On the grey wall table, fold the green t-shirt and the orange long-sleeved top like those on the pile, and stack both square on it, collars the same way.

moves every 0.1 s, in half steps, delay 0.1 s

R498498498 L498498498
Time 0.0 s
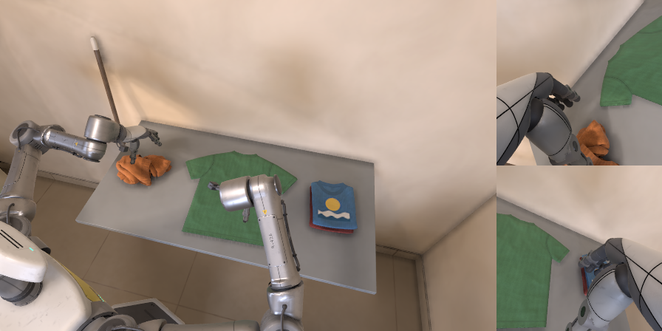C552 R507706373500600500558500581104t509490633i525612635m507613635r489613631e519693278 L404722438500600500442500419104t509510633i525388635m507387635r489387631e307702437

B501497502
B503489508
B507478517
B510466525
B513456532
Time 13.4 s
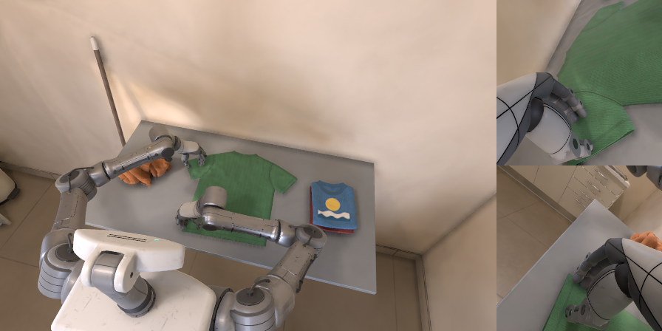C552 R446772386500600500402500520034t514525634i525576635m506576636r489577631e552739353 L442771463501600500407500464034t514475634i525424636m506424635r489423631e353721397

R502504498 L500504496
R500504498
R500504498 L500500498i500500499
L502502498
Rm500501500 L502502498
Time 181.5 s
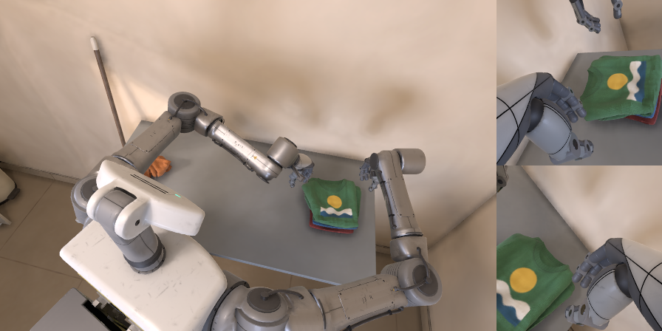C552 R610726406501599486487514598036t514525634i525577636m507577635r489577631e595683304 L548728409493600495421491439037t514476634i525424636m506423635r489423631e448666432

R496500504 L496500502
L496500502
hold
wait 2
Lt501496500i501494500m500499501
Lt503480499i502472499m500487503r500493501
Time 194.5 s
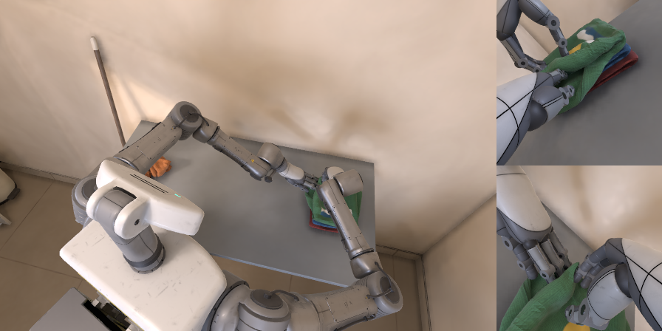C552 R581753419500600504505496600036t514525634i525577636m506577635r489578631e584710304 L550769426505600500401505513039t530395601i529345605m505334611r481344605e446676432

R498498498i500501500 L496498498
hold
hold
hold
Ri501500500
hold
Lm500499499
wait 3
R488496501 Lm501499499
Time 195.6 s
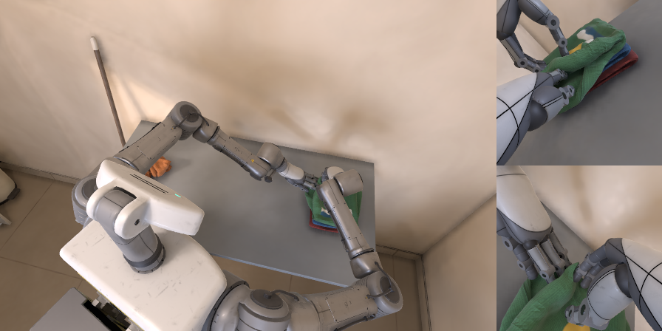C552 R581753419500600504505496600037t514524634i525577635m506577635r489578631e584710304 L550769426505600500401505513039t530395601i529345604m505335610r481344605e446675432

R480494501
R476494503
R474494502
R474494502i500501500 Lm499498498
R476494501
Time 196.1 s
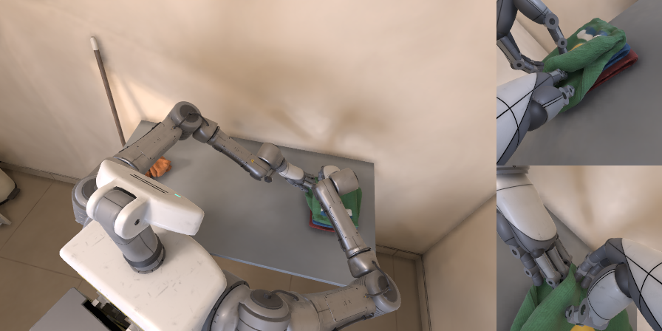C552 R576752420501600504505496600037t514524634i524577635m506577635r489578631e584711305 L550769426505600500401505513039t530395601i529345604m506335611r481344605e446676432

R488496497
R502496496i501500500
R512496495 Lm498498497
R516496493 Lm498498497
R519496491
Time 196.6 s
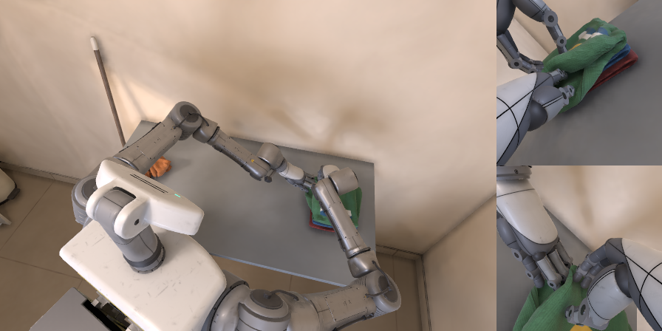C552 R577751419500600504505496600037t514524634i525578635m506577635r489578631e584711305 L550769426505600500401505513040t530395601i529345604m505334610r481344605e446676432

R516496493
R516496493 Lm500500501
R514496493 Lm501501502
R512504495
R508514494 Lm501501500
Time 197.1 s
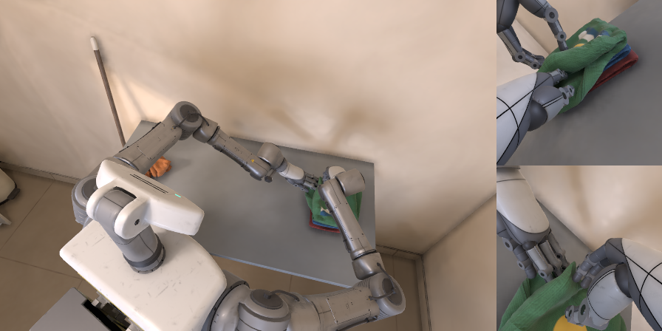C552 R582751418500600504504496600037t514524634i525577635m506577635r489578631e585709303 L550769426505600500401505513040t530395601i529345604m504333609r481344605e446675432

R508518494 Lm500501500
R508520494
R506520494
R506518494
R508518494
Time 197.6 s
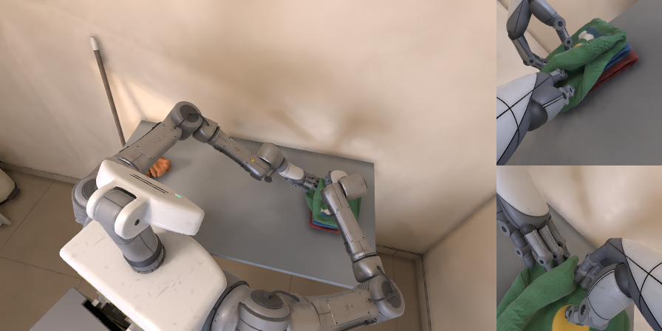C552 R584756417500600504504496600037t514524634i525577635m506577635r489578631e585711301 L550769426505600500401505513039t530395601i529345605m504335610r481344605e446675432

R506516494
R502510496
hold
hold
hold
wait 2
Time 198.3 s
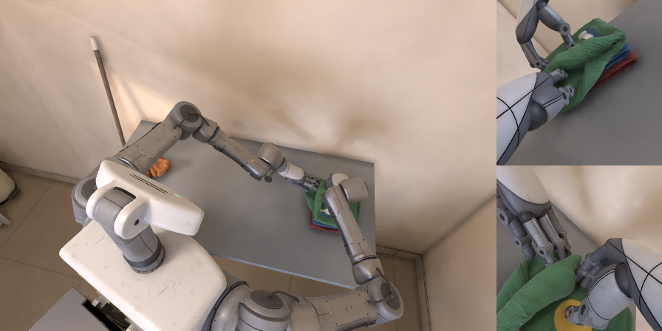C552 R586759416500600504504496600037t514524634i525577635m506577635r489578631e585712300 L550769426505600500401505513039t530395601i529345605m504335610r481344605e446675432

hold
L497498510
L499498522e533466490
L500498530e541458486
L500496532e537466486
Ri499500501 L500498528e527482488
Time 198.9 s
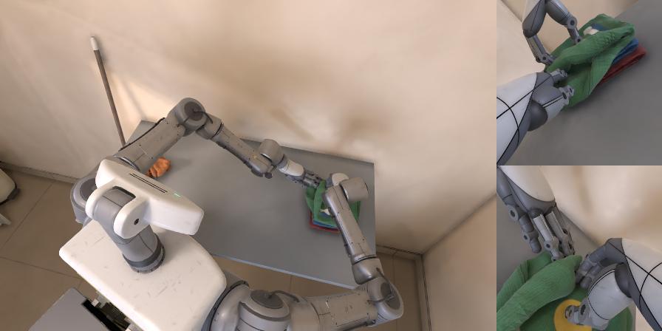C552 R586759416500600504504496600037t514524634i525577635m506577635r489578631e584712300 L551769432505600499401505513039t530395601i529345604m504335610r481344605e450670431

R498498500 L498496528e519496491
L496498526e504514496
L495496524e492528502
L495498522e484538503
L495496524e488536501
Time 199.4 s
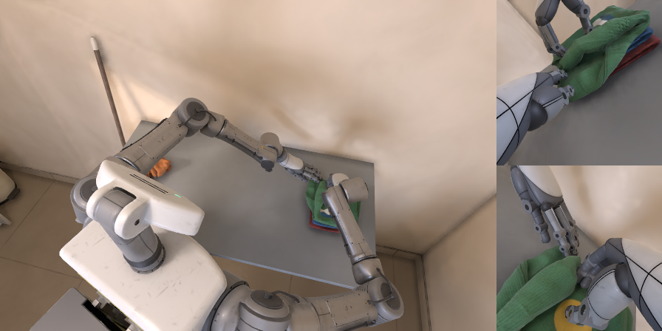C552 R586759416500600504504496600036t514524634i524577636m506577635r489578631e585712300 L551769440505600499401505513039t530395601i529345604m504335610r481344605e452671430

Ri501500500 L494498526
Ri501500499 L496496526
L496500526
L496498526
L496498526
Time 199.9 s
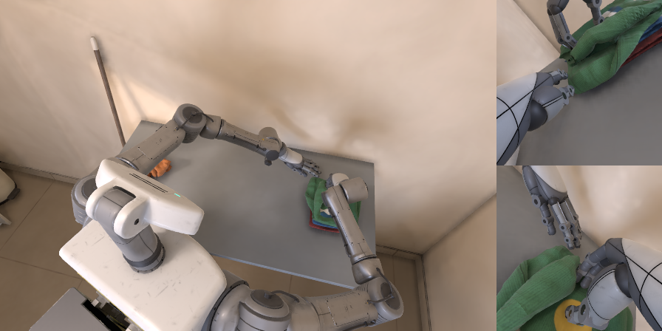C552 R586759416500600504504496600036t514524634i525577635m506577635r489578631e584712300 L551769447505600499401505513039t530395601i529345604m504335610r481344605e450676430

L496496526
L497496524
L495496522
L485494515
L476492507
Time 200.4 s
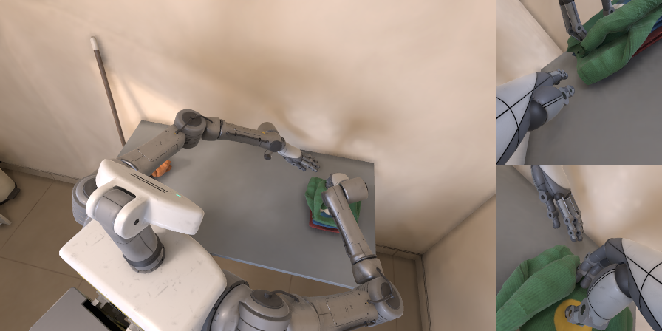C552 R586759416500600504504496600036t514524634i525577635m506577635r489578631e584712300 L550769454505600499401505513039t530395601i529345604m504335610r481344605e450681429

L470488502
L468488502
L470488500
L470490500e485488511
Ri499500501 L470488502
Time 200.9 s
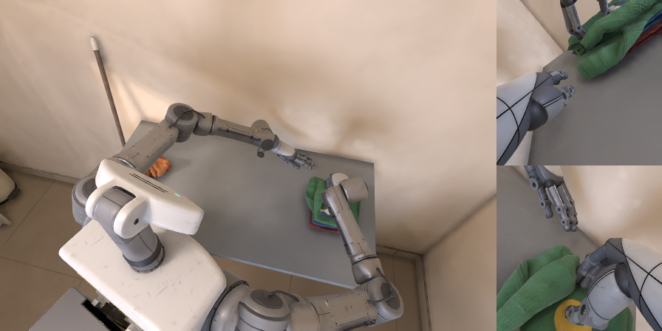C552 R586759416500600504504496600036t514524634i525577635m506577635r489578631e584712300 L543767455505600500401505513039t530395601i529345604m504335610r481344605e442677433

L470488500
L470488500
L470490500
L470490502
L470490500
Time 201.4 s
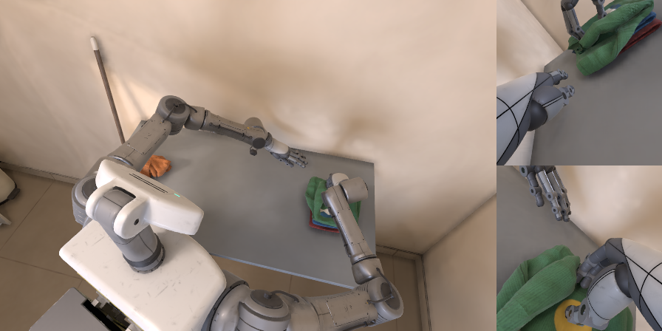C552 R586759416500600504504496600036t514524634i524577636m506577635r489578631e584712300 L535765456505600500401505513039t530395601i529345604m504335610r481344605e435672436

Ri500501499 L473490490
L473488484
Ri501501499 L475488481
L475488481
L475490477e492474504
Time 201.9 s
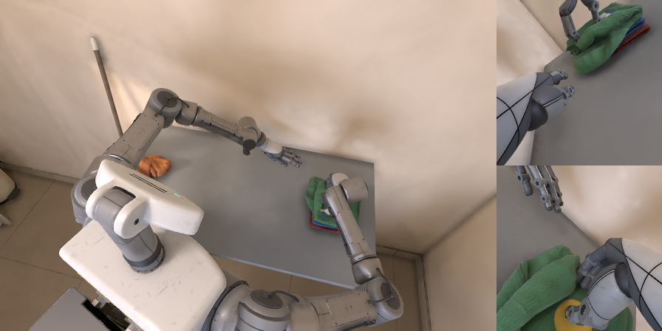C552 R586759416500600504504496600037t514524634i525577635m506577635r489578631e584712300 L530762453506600500401505513039t530395601i529345604m504335610r481344605e430668438

L475488479
Ri500500501 L475490479
L473490478
L473490478e482484503
L475490477e472502506
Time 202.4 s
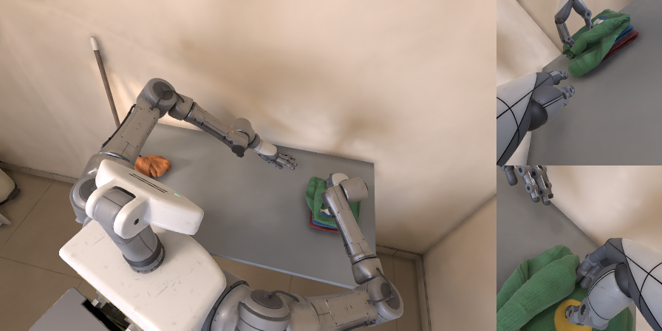C552 R586759416500600504504496600037t514524634i525577636m506577635r489578631e584712300 L523760449505600500401505513039t530395601i529345604m504335610r481344605e427659439

L473490476
L473492476
L475490477
L473492476
L473490476
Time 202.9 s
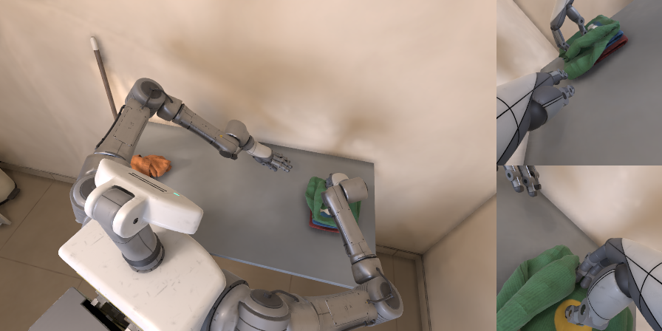C552 R586759416500600504504496600037t514524634i525577636m506577635r489578631e584712300 L517757444505600500401505513039t530395601i529345604m504335610r481344605e416660441

Ri499500500 L475492479
L485494485
hold
hold
L500498496
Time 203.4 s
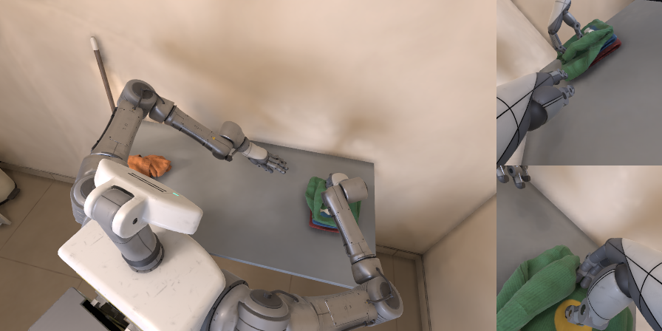C552 R586759416500600504504496600036t514524634i524577636m506577635r489578631e584712300 L514756441505600500401505513039t530395601i529345604m504335610r481344605e411662441

hold
Ri501500500
L498498496
L500498496
hold
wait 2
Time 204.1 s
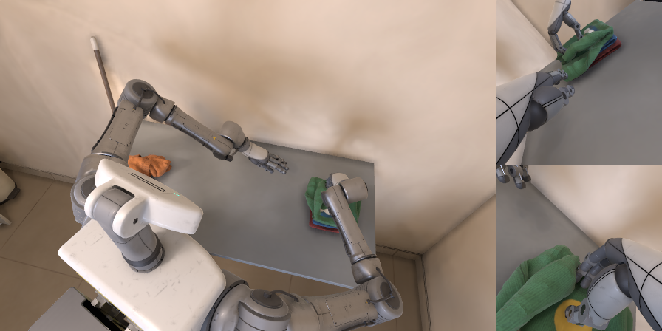C552 R586759416500600504504496600036t514524634i525577636m506577635r489578631e584712300 L514756441505600500401505513039t530395601i529345604m504335610r481344605e411661441

Lt499503503i500502502m500500501
Ri500500499 Lt494522520i499511512m501507508r501502503
Lt487558534i498522520m501521517r503511511
Lt482594531i497531524m502536521r505525519
Lt484593514i497530518m501537516r506530520
Ri499501501 Lm501528510r505530515
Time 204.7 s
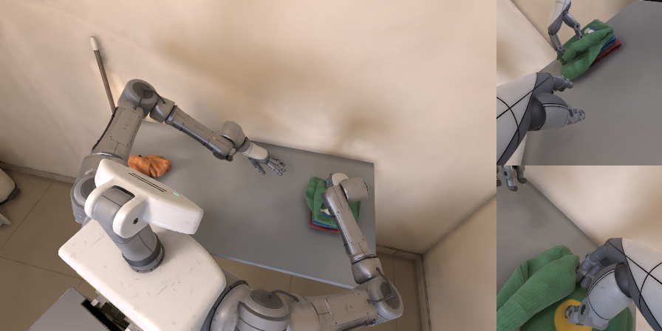C552 R586759416500600504504496600036t514524634i525577635m506577635r489578631e584712300 L514756441505600500401505513070t519446634i527365624m506355627r484355616e411661441

Lt496530495i499511505m500518504r503520508
Lm500510501
hold
hold
R504490498 L508490492500492502500t500497501i500503501m500503500r500504500
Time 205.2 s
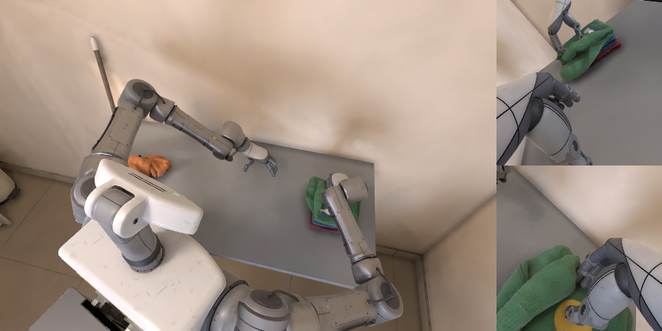C552 R586759416500600504504496600037t514524634i524577635m506577635r489578631e584712300 L514756441505600500401505513104t509510633i525388635m506387635r489386631e411661441

R510482497i501500500 L519480489500482502500t500494501i500505501m500502500r500507500
R514476497 L523474489500478502500t500482504i500511503m500505501r500507500
R514476497 L521474489500478502500t500499500i500502500m500502500r500501500
R514476497 L523472489500480502500t500500499i500502499m500505500r500502500
R514476495 L523474489500480502500t500503498i500500499m500505500r500505500
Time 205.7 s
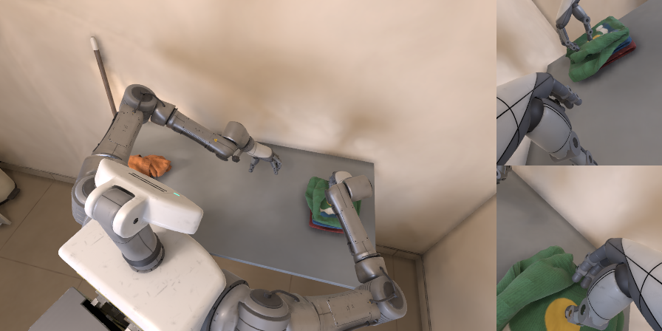C552 R589755416500600504504496600037t514524634i525577635m506577635r489578631e586709300 L518752439503600500400503499089t510499636i525396637m506392636r489393631e410667441

R514476495 L523474491502480502500t501496499i500505499m500508500r500505500
R512478497500498500500 L523474489500480502500t501493499m500505500r500506500
R512478497 L521474489500480502500t502491500i500506500m500507500r500505500
R514478499i500499500 L523474489500478502500t501492500i500504500m500505500r500506500
R520480505498498502500 L531482484500474502500t501497500i500504500m500505500r500505500e538506496
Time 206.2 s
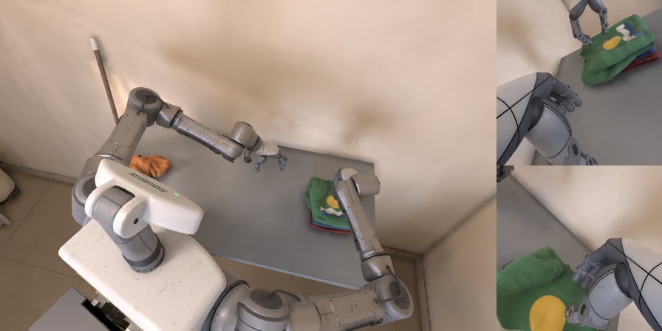C552 R593750415500600504503496600037t514524634i525577635m506577635r489578631e588705300 L525745437501600500402501478077t511494634i525401636m506401636r489401631e415669440

R525482511t500501500r500499500 L543488478498472500500t500497500i500505500m500505500r500506500
R527482516498496502500m500499500 L548494475498470498500t500497500i500507500m500505500r500505500
R527482518498494502500e502470532 L548494473498468498500t501495500i500509500m500506500r500506500
R527482518498494504500i500499500 L546494473498468498500t501493500i500509500m500505500r500505500
R527482516r500499500 L546494475498470498500t501496500i500504500m500506500r500506500
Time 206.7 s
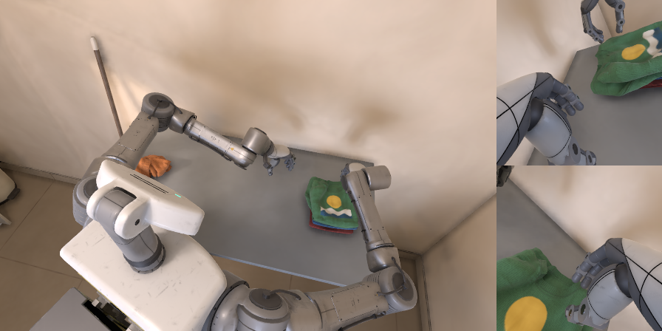C552 R599746418498600502500498600035t514525634i525576635m506576635r489577631e590700305 L536743432501600498411500455064t512489634i524410636m506409636r489408631e426673438

R525484515500496502500t500501500m500499500 L546494473498470498500t501495500i500505500m500505500r500505500
R527484516500496502500r500499500 L548494473500468498500t501496500i500505500m500506500r500506500
R527484516498496502500i500499500 L546494473500468498500t501493500m500506500r500505500
R523482515498496502500 L543494476498472498500t501496500i500506500m500506500r500505500e562508474
R511488511 L525494485500482498500t501496500m500506500r500505500
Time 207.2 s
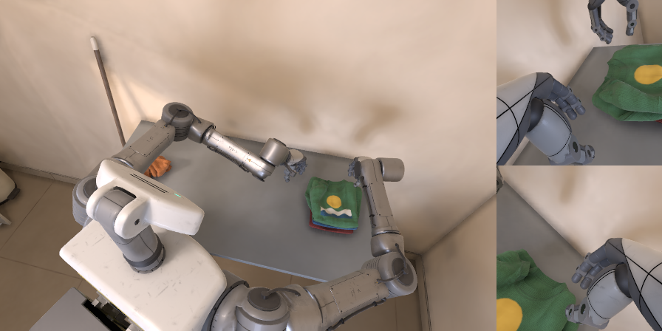C552 R608742423495600500496500600033t515526634i525575635m506575635r489576631e589693314 L550741425503600497429500429045t514480634i524419636m506418636r489418631e445679432

R502494502 Lt501496500
Lt500493499i500504499m500502499
L496498500t500499500i501500500
Lt500499500i500501500m500501500
Lt500501500i500498500m501500500
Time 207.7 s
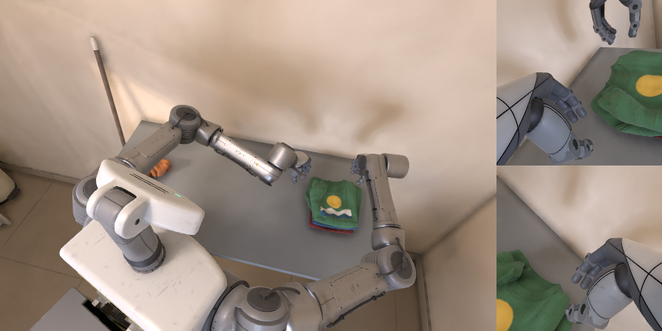C552 R609741424495600500495500600033t515526634i525575635m506575635r489576631e589692315 L552741424504600497433501426035t514475634i525424635m506423635r489422631e447679431

L498498500i500499500
L498498502m500499500
hold
R496496500
L496498500
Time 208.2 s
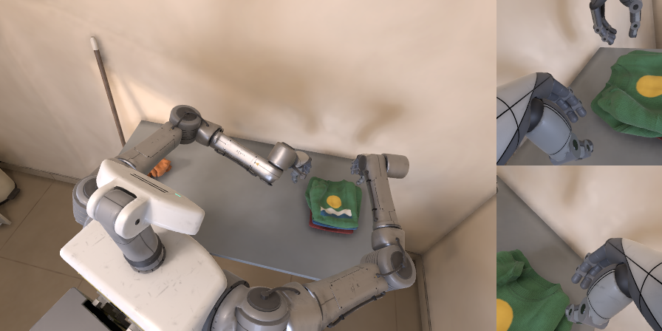C552 R609741424495600500496500600033t515526634i525575635m506575635r489576631e589692315 L553741424504600497433501426036t514475634i525423635m506423635r489422631e447679431

hold
R496502500 L506502502500496500500
R496510502 L522508507500488500500
R496516506i500501500 L535512512500482498500
R496516506502498502500 L539514514500480498500
R494516506 L537516514500480498500
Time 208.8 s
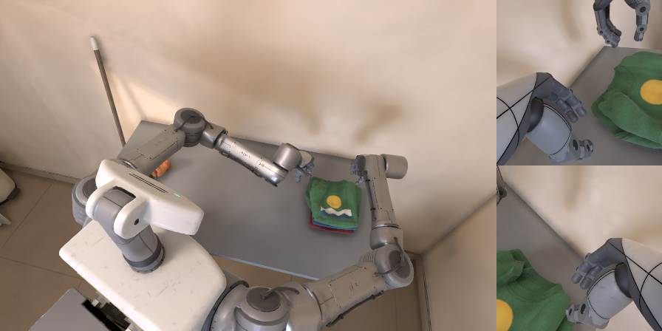C552 R609743425495600500496500600033t515526634i525575635m506575635r489576631e588693316 L557743426505600497439501421036t514475634i525423635m506423635r489422631e452680428

R494516506 L535514512500480498500
R494516506r500501500 L535514512502480498500
R494516506 L537514512502480498500
R494516504502502500500 L537514512502480498500
R494516506 L539514512502480496500e555508451
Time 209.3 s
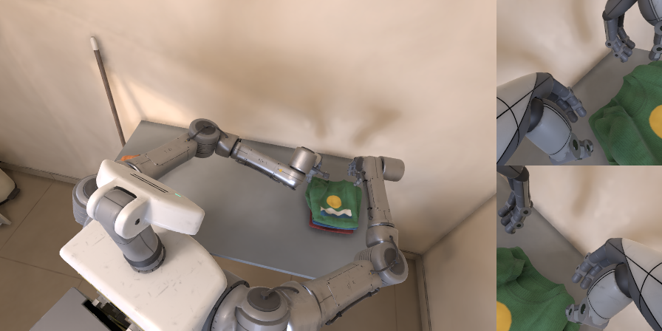C552 R608749427494600501495499600033t515526634i525576635m506575635r489576631e586696319 L569748430506600498455501410036t514475634i525423635m506423635r489422631e467685417

R494516504 L529514510502484496500
R494516502 L514516505502490498500
R496518498500500500500 L500518502
R496516498 L496518500
R496516498 L496518500500498500500
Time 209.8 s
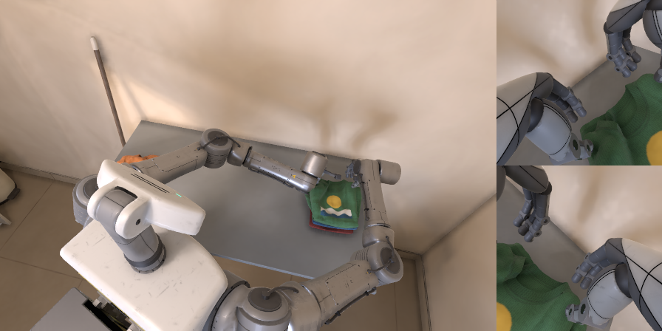C552 R608753428493600501495498600033t515526634i525576635m506575635r489577631e584698320 L575752432507600499465502406036t514475634i525423635m506423635r489422631e472687411

R496518500 L496518498
R496518500 L498518496500498500500
R496516498 L498518498
R496516498 L498518500500498498500
R496518498 L496518500
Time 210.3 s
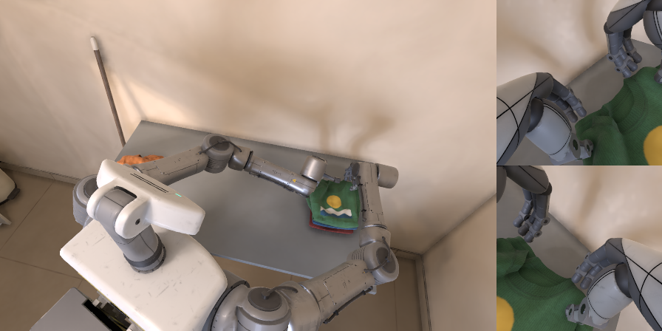C552 R608759428493600501495498600033t515526634i525576635m506575635r489577631e583700321 L575758432507600499466502406036t514475634i525423635m506423635r489422631e473690409

R496514498t500499500 L496514500
R496508498
hold
Lt500501501
hold
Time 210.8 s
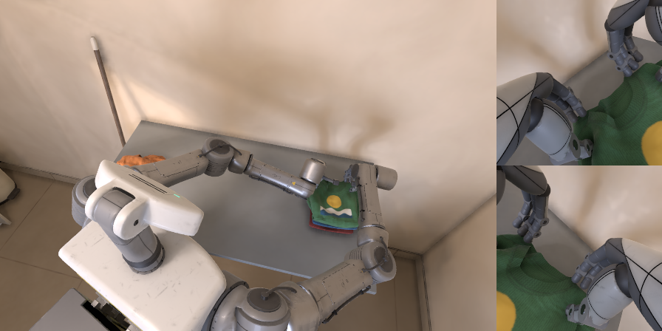C552 R608761428493600501495498600033t515526634i525576635m506575635r489577631e582701322 L575761432507600500467502406036t514475634i525423635m506423635r489422631e474692407

hold
R496504498
R496500498t500500501i500499500m500499500r500498500 Lt500499500i500502500m500501500r500501500
Rt500503500i499498500r500495500 L496500498t500496499r500505500
R494502496t501510498i499494499m500497499r500493500 L496498496t501491498i500505499m500502499r500506500
R494502494t502519495i499489497m500494498r500494500 L496498496t500498500i500502500m500502500r500502500
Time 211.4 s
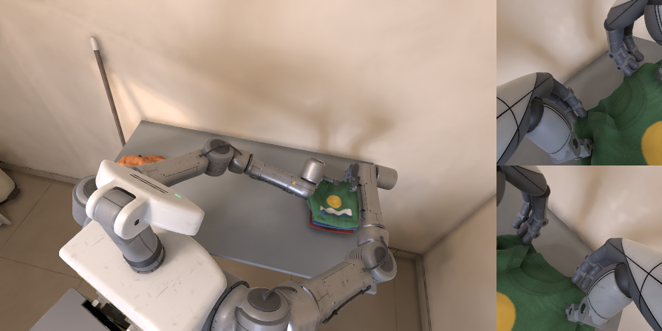C552 R608760428493600501495499600031t515527634i525574635m506574635r489573631e582701321 L575761432507600499467502406033t515473634i525425635m506423635r489425631e474692408

Rt502526492i499486496m500492498 L496498496t500497500i500502500m500501500r500502500
R496500496t502524491i499487496m500492498r500498500 L496500496t501487497i499507499m500504500r500503500
R494498496t501517493i499490497m500493498r500497500 L496498496t503473491i498516496m500508498r500504500
R496496494t500511496i499492498r500496500 L496498494t503467487i498519494m500511497r500504500
R496496494t500512496i499491498m500495499 L496496494t502476489i499515494m500510497r500504500
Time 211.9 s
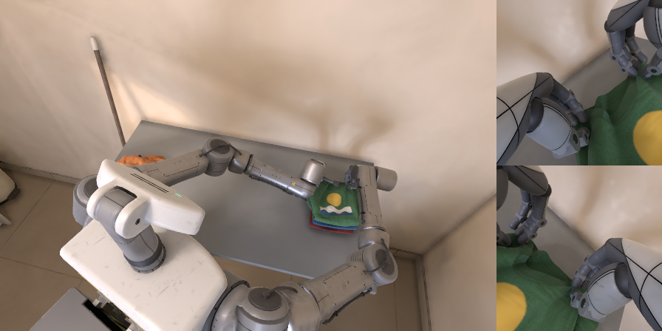C552 R608761427493600501495498600002t518546629i524564633m506565633r489567631e583701319 L575761431507600499467502406000t519449627i523439632m506432633r489430631e473692408

R496496494t500511496r500497500 L494498494t500488495i499510497r500505500
R496496494t500510496i499490497m500495499r500497500 Lt499491497
R496498494t500510496i499490497m500495499r500497500 L496498496t499492497m500502500r500504500
R494498496t500512495i499489496m500495499r500497500 Lt499492497m500503501r500504500
R494498496t501514494i499488496m500494499 L496496494t499493498i499511497m500502501
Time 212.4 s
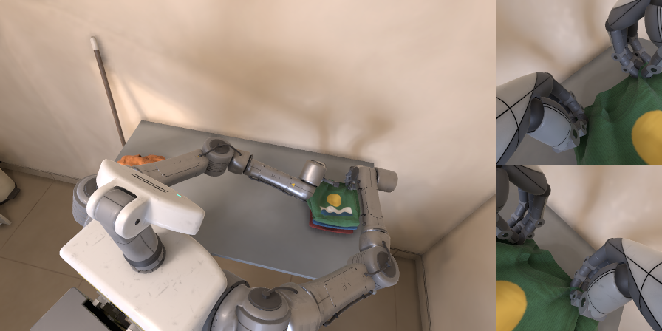C552 R608761426493600502495498600001t518546630i524563634m506563634r489562631e583702318 L575761430507600499467502406000t519447628i524438634m506439632r489437631e473692408

R496498494t501518492i499485495m500493498 Lt500491496i499512496m500502500r500503500
R496498494t502522490i498483494m500492497r500499500 L496498496t500490496i499513496m500503500r500503500
R496496494t502523489i497482493m499492497r500498500 L496498496t500488494i498514495m500503499
Rt502524488i497482492m499491496 L496498494t500486493i498514494m500503499
R494498494t502525488i497481492r500498500 L494498494t501483492i498517493m500504499r500502500
